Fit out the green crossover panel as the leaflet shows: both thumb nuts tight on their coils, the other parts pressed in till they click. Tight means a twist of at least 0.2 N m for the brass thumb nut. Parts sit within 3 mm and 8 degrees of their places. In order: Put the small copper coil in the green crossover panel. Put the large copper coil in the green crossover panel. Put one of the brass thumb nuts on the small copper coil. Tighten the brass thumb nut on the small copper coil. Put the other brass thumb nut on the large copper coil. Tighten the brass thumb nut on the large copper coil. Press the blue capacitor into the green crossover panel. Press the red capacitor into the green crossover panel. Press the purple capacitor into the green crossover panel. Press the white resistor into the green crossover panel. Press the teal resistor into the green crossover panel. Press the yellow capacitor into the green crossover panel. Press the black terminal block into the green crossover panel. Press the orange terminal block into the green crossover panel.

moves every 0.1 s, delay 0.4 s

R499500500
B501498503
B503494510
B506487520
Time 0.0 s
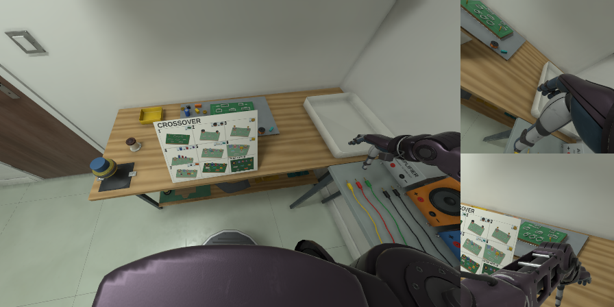C558 R613617320500600500500500600081t513490603i518589604m503590605r489590602l476588586e619552233

B509480531
B512473541
B515468549
B518462558
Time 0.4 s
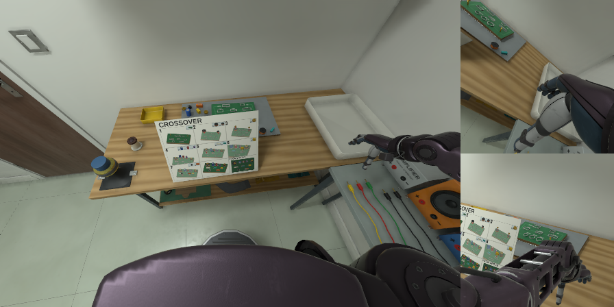C558 R613617320500600500500500600081t513490603i518589604m503590605r489590602l476588586e620552234

B520458566
B522454572
B524451577
B526449579
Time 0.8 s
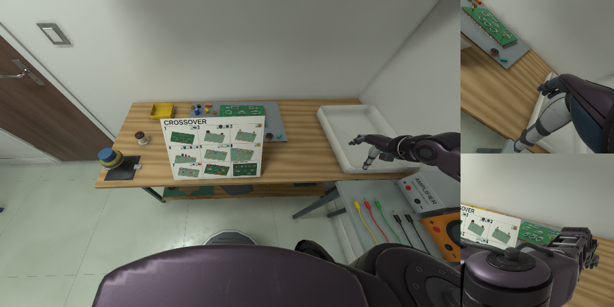C558 R613617320500600500500500600081t513490603i518589604m503590605r489590602l476588586e619552234

B527447583
R498500502 B527446584
B527447584
B527448582
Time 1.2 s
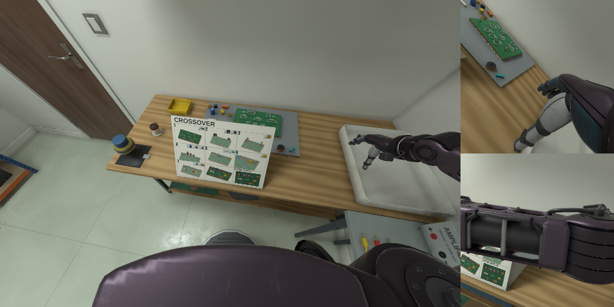C558 R613617320500600500500500600081t513490603i518589604m503590605r489590602l476588586e619552234

B525450579
B524452576
B522455571
B520459564
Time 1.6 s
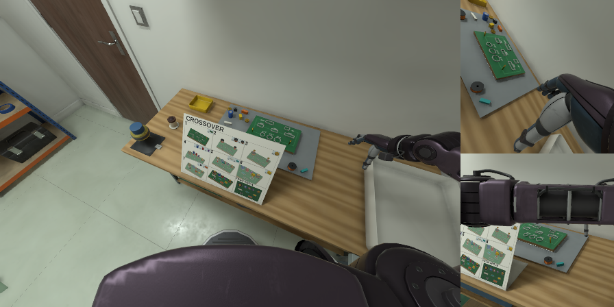C558 R613617320500600500500500600081t513490603i518589604m503590605r489590602l476588586e618552234

B517463556
B514470546
B511476538
B508482528
